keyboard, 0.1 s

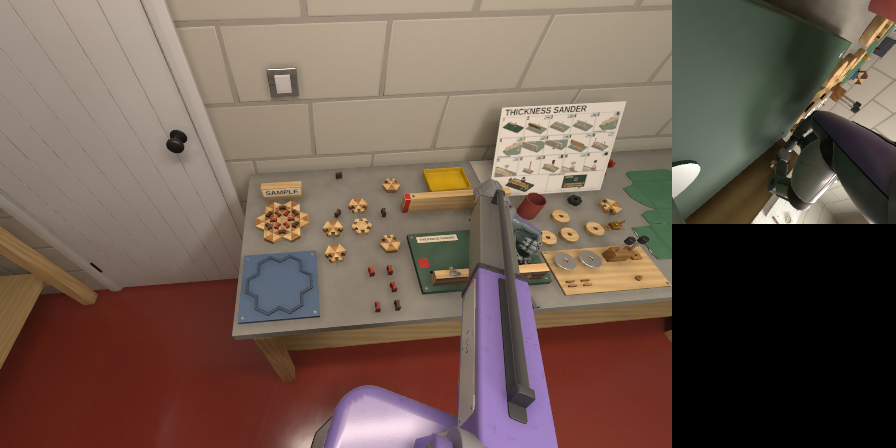R 551 786 455, -3 23 -97, 93 35 5, 0, tips 18 32 104, 18 62 105, 7 33 70, -8 28 64, -17 31 56. Base. Camera 831, 0 80 60, 100 0 0

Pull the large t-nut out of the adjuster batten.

> s1 k1 x1
